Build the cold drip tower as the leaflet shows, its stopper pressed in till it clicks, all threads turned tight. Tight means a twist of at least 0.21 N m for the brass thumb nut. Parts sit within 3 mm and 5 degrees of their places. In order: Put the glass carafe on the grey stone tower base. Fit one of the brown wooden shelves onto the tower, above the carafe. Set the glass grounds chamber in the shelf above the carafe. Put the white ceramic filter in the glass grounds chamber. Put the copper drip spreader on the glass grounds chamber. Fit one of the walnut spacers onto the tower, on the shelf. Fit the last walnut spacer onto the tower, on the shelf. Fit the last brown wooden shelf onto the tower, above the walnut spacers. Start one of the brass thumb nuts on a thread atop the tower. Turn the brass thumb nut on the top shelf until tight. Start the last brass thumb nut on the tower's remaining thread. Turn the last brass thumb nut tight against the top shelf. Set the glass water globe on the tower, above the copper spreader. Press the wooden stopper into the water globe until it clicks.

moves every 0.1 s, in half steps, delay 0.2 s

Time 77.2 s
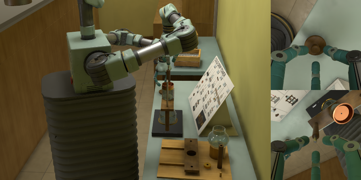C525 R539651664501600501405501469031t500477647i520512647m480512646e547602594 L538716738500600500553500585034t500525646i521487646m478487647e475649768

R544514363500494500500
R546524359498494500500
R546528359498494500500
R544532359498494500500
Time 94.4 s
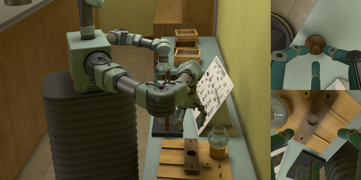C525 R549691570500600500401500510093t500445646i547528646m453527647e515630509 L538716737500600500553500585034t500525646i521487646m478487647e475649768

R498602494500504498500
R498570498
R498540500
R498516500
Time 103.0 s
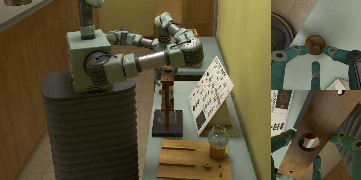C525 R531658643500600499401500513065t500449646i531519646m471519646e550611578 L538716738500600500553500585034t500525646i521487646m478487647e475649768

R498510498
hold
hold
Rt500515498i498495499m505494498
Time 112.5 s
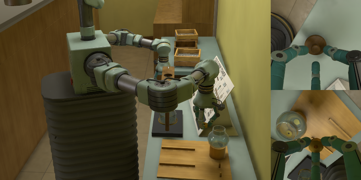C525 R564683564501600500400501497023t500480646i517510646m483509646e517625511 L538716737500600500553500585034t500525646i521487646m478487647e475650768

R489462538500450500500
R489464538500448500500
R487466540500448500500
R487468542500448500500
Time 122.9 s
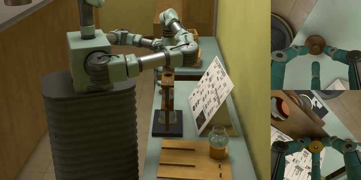C525 R538658666500600500495500600023t500481646i516510646m483510646e549620600 L538716738500600500553500585034t500525646i521487646m478487647e475649768

hold
hold
Rt501511495i483490491
Rt501508497i487493494m512495495
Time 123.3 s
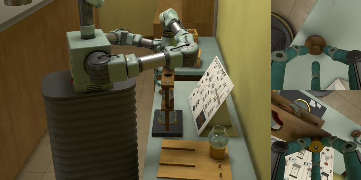C525 R538658666500600499514501599023t500481646i516510646m483510646e550621601 L538716738500600500553500585034t500525646i521487646m478487647e475649768

Rt500503499i495497498m504498498
Rt500499500i500501500m499500500
Rt500498500i502501500m498501500
Rt500497500i503502500m497502500
Rt500496500i503502500m497502500
Rt500495500i504502500m496503500
Rt500497500
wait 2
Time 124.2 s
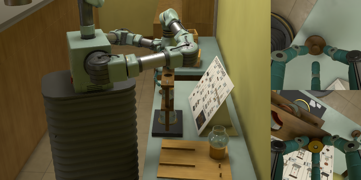C525 R538658666500600499514501599033t500475646i521512647m479512646e550621601 L538716738500600500553500585034t500525646i521487646m478487647e475649768

R498498496500492500500t500499500
R498498496500456500500
R498498496500412500500i501500500
R498496498500378500500
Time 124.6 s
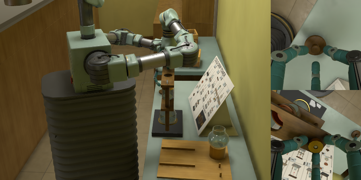C525 R538658666499600499512501599037t500473646i523513647m477514647e550621601 L538716738500600500553500585034t500525646i521487646m478487647e475649768

R498496498500362500500
R498496498502356500500
R498498496502352500500
R498498496500352500500
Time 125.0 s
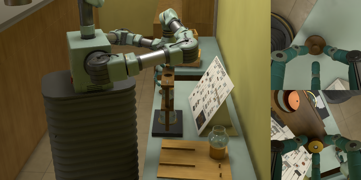C525 R538658666500600499453501588038t500473646i523513647m477514647e549616600 L538716738500600500553500585034t500525646i521487646m478487647e475649768

R498496496500352500500e494470494
R498496498500352500500
R498496498500352500500
R498498498500350500500
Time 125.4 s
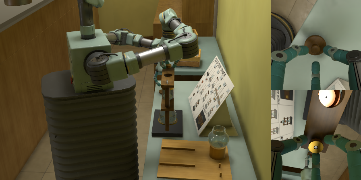C525 R538658666500600499404501528038t500473646i523513647m477514647e549611598 L538716738500600500553500585034t500525646i521487646m478487647e475649768

R498498496500350500500
R498498496500350500500
R498496496500352500500
R498496498502352500500e496484496
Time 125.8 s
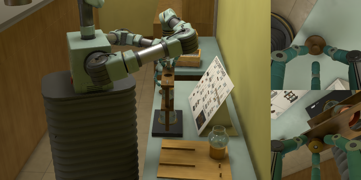C525 R538658666501600499413500451038t500473646i523513647m477514647e547606597 L538716738500600500553500585034t500525646i521487646m478487647e475649768

R498498498502352500500
R498498498500350500500
R498498496500350500500
R498496496500350500500
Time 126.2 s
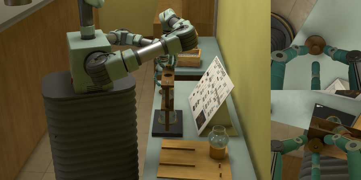C525 R538658666500600500473500404038t500473646i523513647m477514647e546602596 L538716738500600500553500585034t500525646i521487646m478487647e475649768

R498498496500352500500
R498496498500352500500
R498498498500352500500
R498498498500350500500
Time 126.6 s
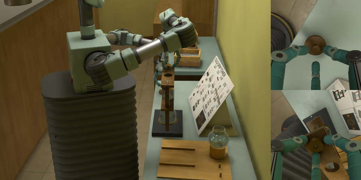C525 R538658666500600500550500413038t500473646i523513647m477514647e545599596 L538716738500600500553500585034t500525646i521487646m478487647e475649768

R498496498500350500500e498496502
R498496496500350500500
R498498498500352502500
R498498496500352502500
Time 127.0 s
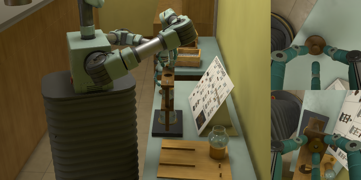C525 R538658666500600500599500485038t500473646i523513647m477514647e544596596 L538716738500600500553500585034t500525646i521487646m478487647e475649768

R498498498500358500500
R498496498502394500500
hold
hold
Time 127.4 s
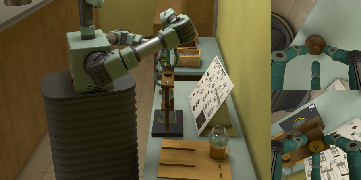C525 R538658666499600500587500550038t500473646i523513647m477514647e544595596 L538716738500600500553500585034t500525646i521487646m478487647e475649768

R500498496500490500500
hold
hold
R498498498
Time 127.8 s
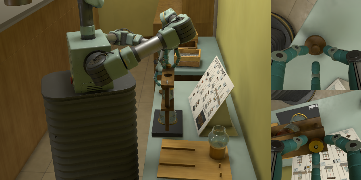C525 R538658666499600500576501565038t500473646i523513647m477514647e543594596 L538716738500600500553500585034t500525646i521487646m478487647e475649768

Rt500503500i496498500m503498500
Rt500504500m504498500
Ri496498500m504498500
Rt500504500i495498500m504497500
Rt500504500i496498500m504497500
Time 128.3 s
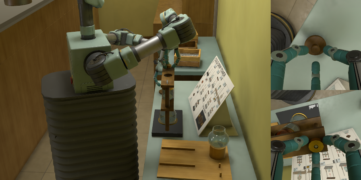C525 R538658666499600500576501565032t500476646i521512647m479512647e543594596 L538716738500600500553500585034t500525646i521487646m478487647e475649768

Rt500504500i496498500m504497500
Rt500504501i500500499m501500500
Rt500502499i495497498m505497498
Rt500507496i489493494m511494494
Rt500511494i482490491m517490491
R498498498500508500500m517490491
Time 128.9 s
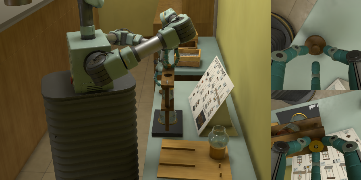C525 R538658666499600500576501565025t500480647i518511647m482511647e543594596 L538716738500600500553500585034t500525646i521487646m478487647e475649768

R498496496500544500500t500511495m516491491
R496496496500586500500m516492492
R496496496500622500500
R496496498500638500500
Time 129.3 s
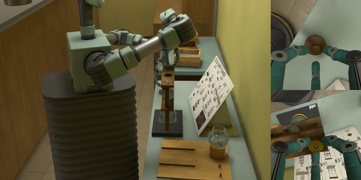C525 R538658666499600500582501557023t500480646i517509646m483509646e543594596 L538716738500600500553500585034t500525646i521487646m478487647e475649768

R498496498500646500500
R498496498500648500500
R498496498500648498500
R498498498500648498500e508522502
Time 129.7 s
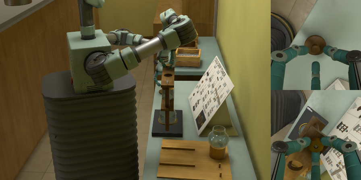C525 R538658666499600500599501489023t500480646i517509646m483509646e544595596 L538716738500600500553500585034t500525646i521487646m478487647e475649768

R498498498500650500500
R498498498500650500500
R498496498500650500500
R498496498500648500500
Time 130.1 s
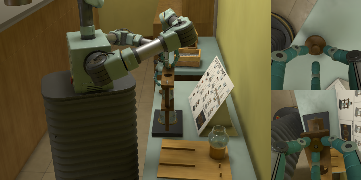C525 R538658666500600500562500421023t500480646i517509646m483509646e545598596 L538716738500600500553500585034t500525646i521487646m478487647e475649768

R498496498500648500500
R500498496500648500500
R500498496500650500500e508526506
R500498496500650500500
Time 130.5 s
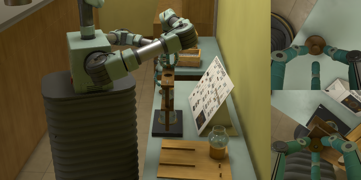C525 R538658666500600500488500401023t500480646i517509646m483509646e546600596 L538716738500600500553500585034t500525646i521487646m478487647e475649768

R500496496500650500500
R498498496500650500500
R498496496500650500500e506530510
R498496496498648500500
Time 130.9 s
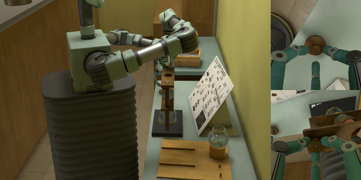C525 R538658666500600500421500439023t500480646i517509646m483509646e547604596 L538716738500600500553500585034t500525646i521487646m478487647e475649768

R498498496498648500500
R498496496500648500500
R498498496500648500500
R498498496500650500500m517493491e506538510
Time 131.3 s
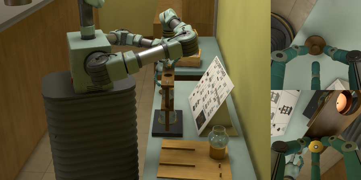C525 R538658666500600499401500514023t500480646i517510646m483509646e548608597 L538716738500600500553500585034t500525646i521487646m478487647e475649768

R498498496500650500500
R498496496500650500500
R498496496500648500500
R496496496500640500500
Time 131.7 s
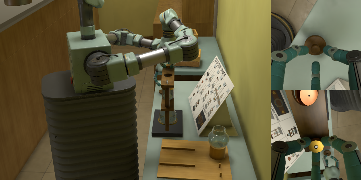C525 R538658666500600500449500586023t500481646i517510646m483510646e549615599 L538716738500600500553500585034t500525646i521487646m478487647e475649768

R496498496500604500500
R496496496500562500500
hold
hold
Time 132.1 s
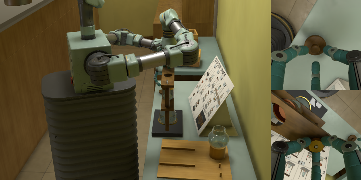C525 R538658666500600500505500600023t500481646i517509647m484510646e549619599 L538716738500600500553500585034t500525646i521487646m478487647e475649768

hold
hold
Rt500508497i487494494m512493494
Rt500503499i495498498m504498498
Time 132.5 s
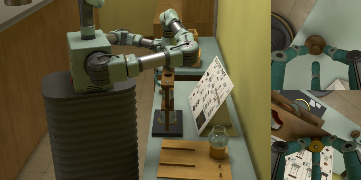C525 R538658666500600500512500599023t500481646i517509647m484510646e550619600 L538716738500600500553500585034t500525646i521487646m478487647e475649768

Rt500499500i501500500m499500500
Rt500498500i502501500m498501500
Rt500497500i503501500m498501500
R498498498t500496500i504502500m497502500
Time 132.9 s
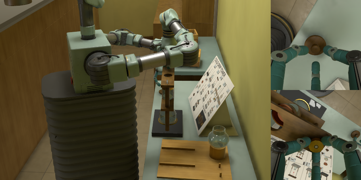C525 R538658666499600500512500599026t500480646i518510647m482511647e550619600 L538716738500600500553500585034t500525646i521487646m478487647e475649768

Rt500496500i504502500m496502500
Ri503502500
Rt500498501
hold
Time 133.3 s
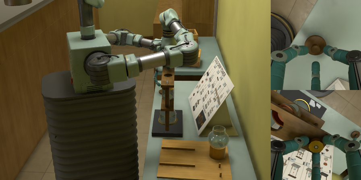C525 R538658666499600500512500599034t500475646i522512647m478513647e549619600 L538716738500600500553500585034t500525646i521487646m478487647e475649768

R498498498500494500500
R498498498500456500500t500499500
R498498498500414500500e498482500
R498496496500378500500
R498498496500362500500
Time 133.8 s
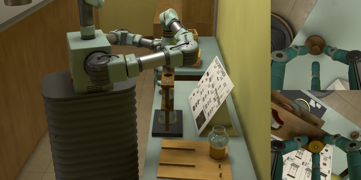C525 R538658666499600500507500600037t500474647i523513647m477514647e549619600 L538716738500600500553500585034t500525646i521487646m478487647e475649768

R498496496500354500500
R498498498500352500500
R498496498500352500500e494468498
R498498498500352500500
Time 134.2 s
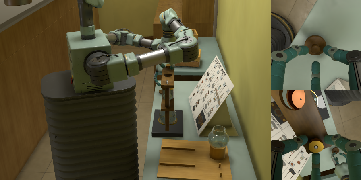C525 R538658666500600499443501582038t500473647i523513647m477514647e549614599 L538716738500600500553500585034t500525646i521487646m478487647e475649768

R498498498500350500500
R498498496502350500500
R498496496502350500500
R498498496500352500500
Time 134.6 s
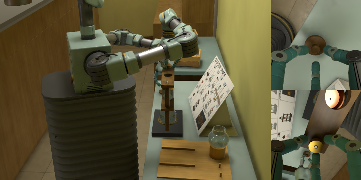C525 R538658666500600499401500517038t500473647i523513647m477514647e548609598 L538716738500600500553500585034t500525646i521487646m478487647e475649768

R498496498500352500500
R498498498500352500500e494480500
R498496498500350500500
R498498496500350500500
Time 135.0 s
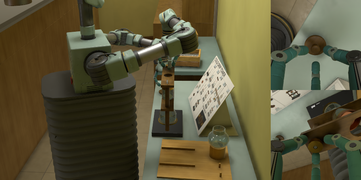C525 R538658666501600500425500434038t500473647i523513647m477514647e547603596 L538716738500600500553500585034t500525646i521487646m478487647e475649768

R498498496500350500500
R498498496502350500500
R498498498500352500500
R498496498500352500500
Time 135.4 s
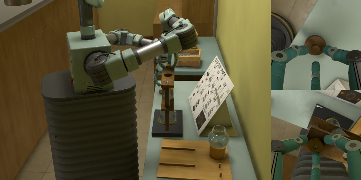C525 R538658666501600500485500401038t500473647i523513647m477514647e546600596 L538716738500600500553500585034t500525646i521487646m478487647e475649768

R498496498500352500500e496490502
R498498498500350502500
R498498498500350502500
R498498498500350500500
